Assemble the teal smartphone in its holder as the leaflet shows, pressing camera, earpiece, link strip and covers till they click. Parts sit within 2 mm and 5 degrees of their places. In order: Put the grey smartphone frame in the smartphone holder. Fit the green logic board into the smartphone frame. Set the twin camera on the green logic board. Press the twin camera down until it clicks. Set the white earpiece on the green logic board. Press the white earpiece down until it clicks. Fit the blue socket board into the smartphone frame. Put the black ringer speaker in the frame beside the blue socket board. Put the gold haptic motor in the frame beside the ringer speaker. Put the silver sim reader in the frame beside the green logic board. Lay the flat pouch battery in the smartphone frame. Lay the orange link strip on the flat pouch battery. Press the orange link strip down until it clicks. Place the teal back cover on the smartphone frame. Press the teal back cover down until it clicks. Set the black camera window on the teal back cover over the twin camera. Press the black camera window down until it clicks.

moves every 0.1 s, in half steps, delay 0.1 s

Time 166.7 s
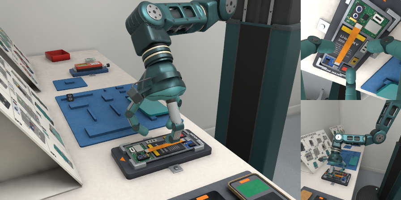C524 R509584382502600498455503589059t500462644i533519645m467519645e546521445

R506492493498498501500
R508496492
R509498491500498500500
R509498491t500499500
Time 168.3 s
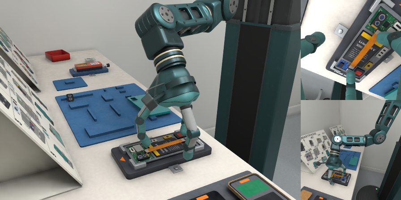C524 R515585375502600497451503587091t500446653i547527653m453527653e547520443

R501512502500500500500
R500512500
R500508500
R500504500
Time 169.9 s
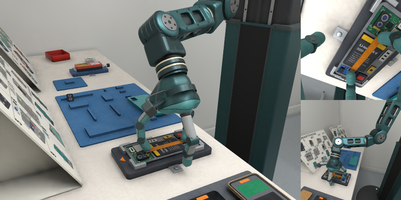C524 R515588375500600498455502589092t500446653i548528651m454527651e547520443

R498502501i498499503
R497490499
R499478498497500499500
R500466500i499500500m500500499
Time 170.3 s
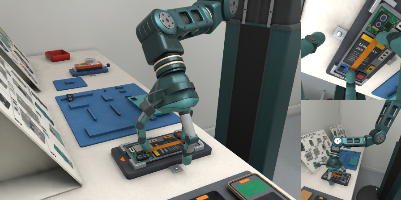C524 R514586375502600498455503589091t500446653i546527654m453527654e547520443

R501462502i500500499
R500466500
R500480500m500500499
hold
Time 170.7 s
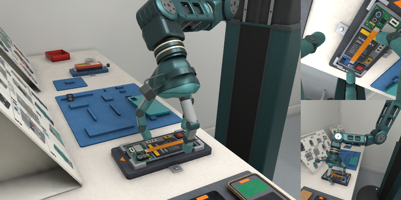C524 R515579375501600497455503589091t500446653i546527653m453527653e547520444

hold
hold
R497500517500502500500t500497500i503502500m497502500
R490502537500506500500t500492500i508504500m493504500
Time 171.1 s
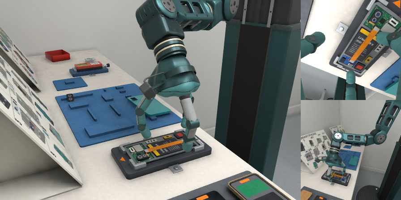C524 R514579376502600497456503590092t500446653i547527653m453527653e548521444

R481504570500514500500
R474504595500520500500i505503499
R473506611500524500500
R472506613498526501500
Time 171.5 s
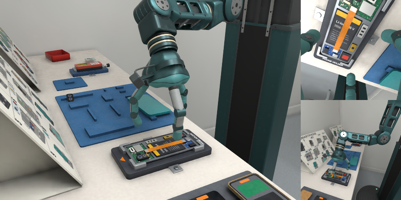C524 R509580393502600496467504594106t500438653i553531653m447531653e554522454

R470506614500528500500
R470506614500530500500
R469506612500530500500
R470506614500528500500
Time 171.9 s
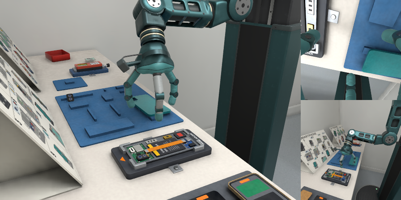C524 R504581414501600495485506599107t500438653i554531652m447531653e561523460

R470506614502526499500
R471506607503522501500
R478506582503516501500
R483504556502510499500
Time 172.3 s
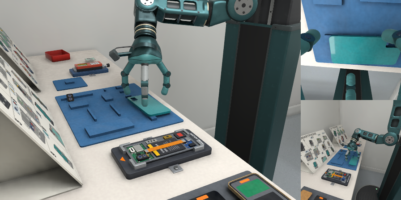C524 R498582437500600494503506600107t500438653i554531652m447531653e565523460

R491502528
hold
hold
hold
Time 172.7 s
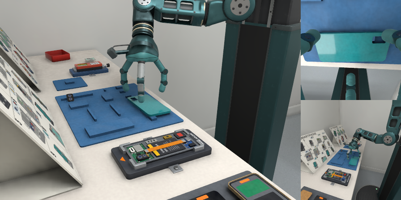C524 R497582441501600494505506600107t500438653i554531652m447531653e563523459

R499512498504500500500t500497500i502501500m497501500
R499526498507498501500
R500538500509496500500t500498500
R500542500507496501500
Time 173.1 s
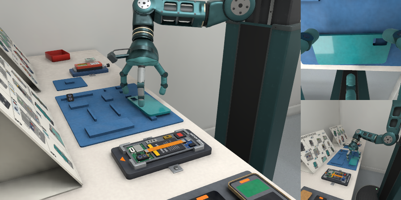C524 R497586441500600498504502600111t500436653i555532652m445532653e563523459

R500536500504498500500
R500524500
R491510495
R483504492
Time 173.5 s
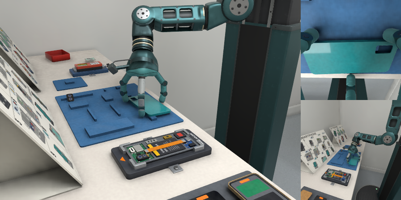C524 R496592441500600501503499600112t500436653i555532652m444532653e562523460

R480500489
R478500490
R478500490
R480500489
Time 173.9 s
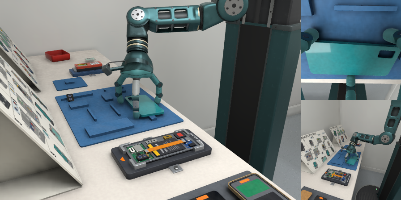C524 R492592439500600501503499600112t500436653i555532652m444532653e557523459

R486498493
hold
R500496500
R503492501
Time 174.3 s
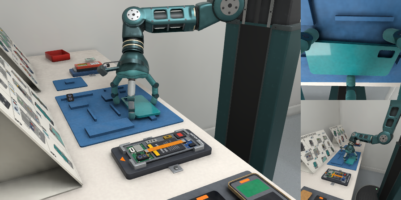C524 R490592438500600501503499600112t500436653i555532652m444532653e555523459

R503478503501506502500
R503466507503516503500t500504500i497498500m502499500
R504460520510544507500t500507500i495497500m507496500
R505462531513570510500t500506500m509495500
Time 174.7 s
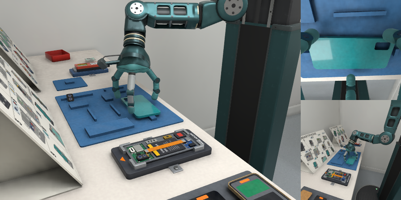C524 R490587439499600502511498599109t500438653i554531652m445532653e558523459

R508472532511568510500t500503500i495497500m504498500
R505482526507550510500i495497500m504498500
R502492514505526506500
Rt500502500
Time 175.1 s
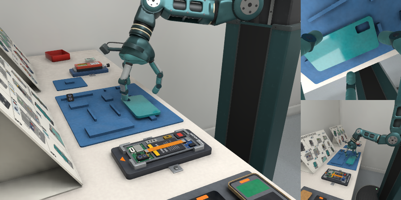C524 R492582445495599510551494586096t500442653i548528652m452528653e569522460

R498500501t500503500
R500500500500500500500t500504500
R501502502t500502500i495497500m505497500
R503514501500506500500i500500501m501500500
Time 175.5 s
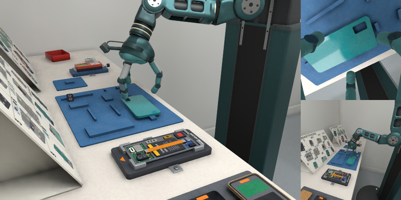C524 R491582445494599511552493585092t500445653i547527652m453527653e570522460

R502526504500510500500t500501500i501500500
R502538504500512500500m498501500
R501542506500512500500
R502536504
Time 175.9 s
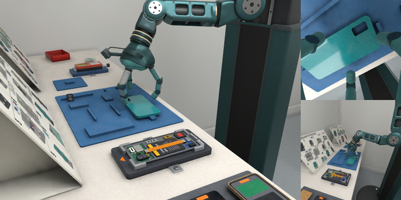C524 R492589446495599512559493581091t500446653i547527652m454527653e570522460

R499524503
hold
hold
hold
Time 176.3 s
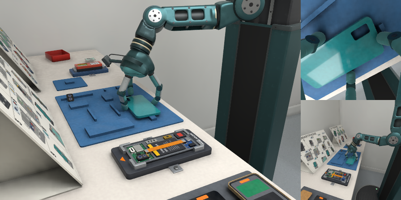C524 R492592447496599512560493580091t500446653i547527652m453527652e570522460

Rt500505500i495497500m505497500
Rt500510499i491495499m509495499
Rt500503500i495497500m505497500
Rt500505499i494496499m507496499
hold
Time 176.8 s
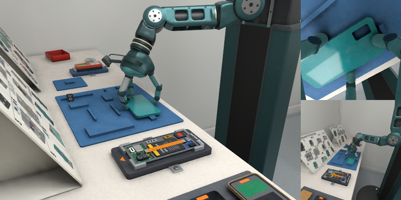C524 R492592447495599512560493580082t500450653i540523652m456525652e570522460

Rt500508499i494497499m510494499
hold
Ri497498500
hold
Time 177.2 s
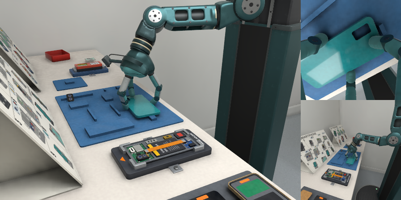C524 R492592447495599512560493580076t500450652i535520651m457525652e570522460

R500494500
R500482500
R503466488500490500500
R508450464499470498500
R513452435499448498500
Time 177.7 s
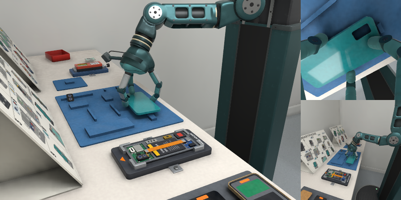C524 R492588446495599512558493581076t500450652i534520651m457525652e570522461

R517470409497432497500
R520490393497422497500
R519498386497416499500
R520500384498414501500
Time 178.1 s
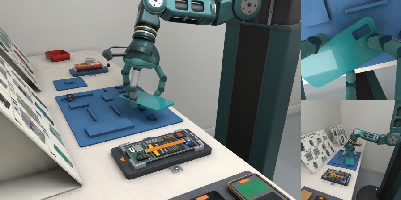C524 R496581426491599507510494599076t500450652i534520651m457525652e564523461

R521500385498414501500
R521500385498414501500
R519500386499416503500
R519502386500422504500
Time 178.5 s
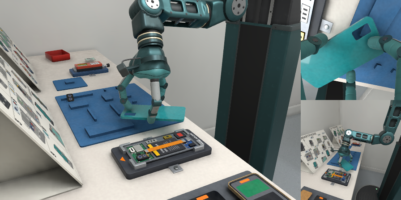C524 R499581406488599502458493591076t500450652i534520651m457525652e555523456

R520504388500428504500
R519508404500444504500
R513516435499468503500
R507516466500488500500
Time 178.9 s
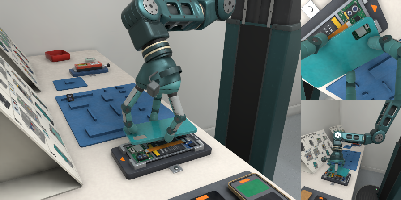C524 R503582384485599496420490559076t500450652i534520651m457525652e544520444

R501508488500496500500
hold
hold
hold
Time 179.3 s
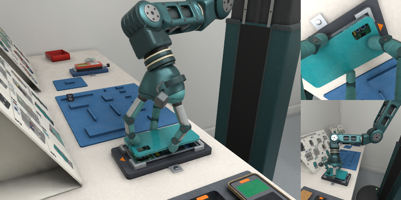C524 R504584379485599495417490554076t500450652i534520651m457525652e542519440

R500506500499502498500
R500512500
R498514501
R498512501
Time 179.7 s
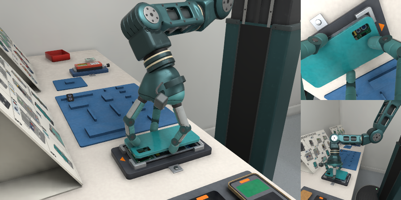C524 R504586379485599495417491555076t500450652i534520651m457525652e542519440

R498508501
R500506500
hold
R501502497m508494499
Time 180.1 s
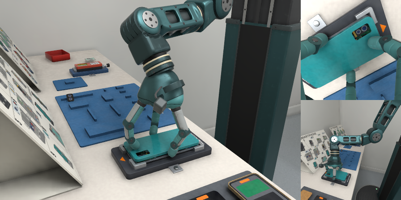C524 R504588379485599495417491555076t500450652i534520651m457525652e542519440

R498500496m508494499
R498500496m508494499
Rm508494499
R500500500497500499500t500506499m506495499
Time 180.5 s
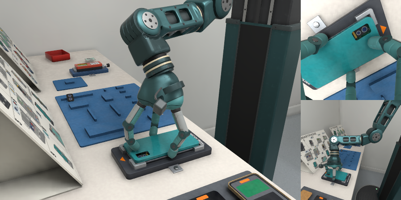C524 R504588379485599495417491555076t500450652i534520651m457525652e542518440

Rt500502500m502498500
Rt500499500i500500501m499500500
Rt500498500i501501501
Rt500498500i502501501m499501500
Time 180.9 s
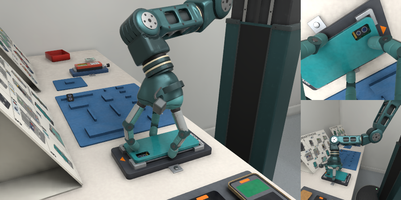C524 R504588379486599494417492555078t500449652i534520652m456526652e542519440

Rt500498500i503502501m498501500
Rt500497500m498501500
Rt500498500m498501500
Rt500501500i507504500m500500501
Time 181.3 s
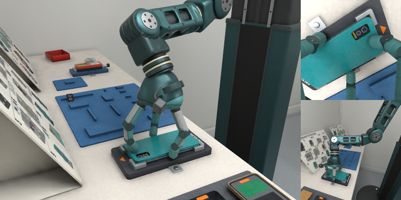C524 R504588379486599494417492555082t500447652i537521653m454526652e542519440

Rt500501500i507504500m501500500
Ri507504500
R500496500
R500488500
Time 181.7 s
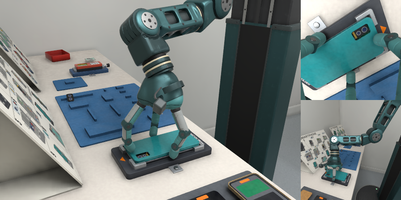C524 R504588379486599494417492555087t500447652i543525653m454526653e542519440

R500478500
R500470500
R500468500
R500472500
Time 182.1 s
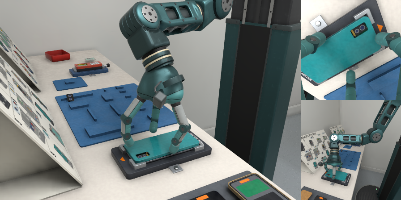C524 R504584379486599493417492555088t500447652i545526653m455526652e542519440

R500482500
hold
hold
hold
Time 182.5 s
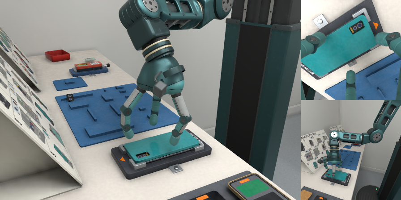C524 R504580379486599494417492555088t500447652i545526653m455526652e542519441

R502502510504488498500
R504504520509472496500
R507508534515450489500
R507514541518436486500
